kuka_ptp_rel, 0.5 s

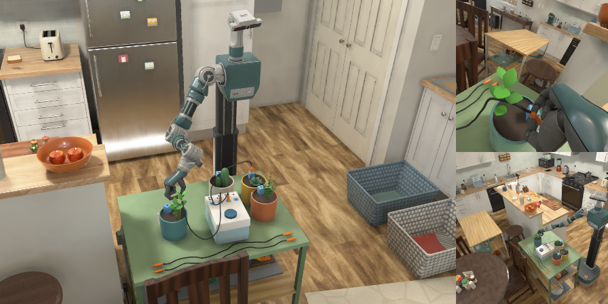R joints 22 35 -5 89 -4 -84 85, 593 -466 160, 34 -5 -94, 17 -98 11, 0, tips 17 36 104, 19 56 107, 7 45 64, -10 42 57, -22 41 52. Torso joints 846. Base. Camera 2091 -750 1374, -80 28 -54, 32 95 2

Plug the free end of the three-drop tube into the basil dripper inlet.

PTP_REL {A1 -13.73, A2 3.84, A3 12.53, A4 7.54, A5 12.85, A6 20.51, A7 -0.53}
SET_index({index_x 0.3, index_y -1.7, index_z -1.9})
SET_torso({t1 -0.9})
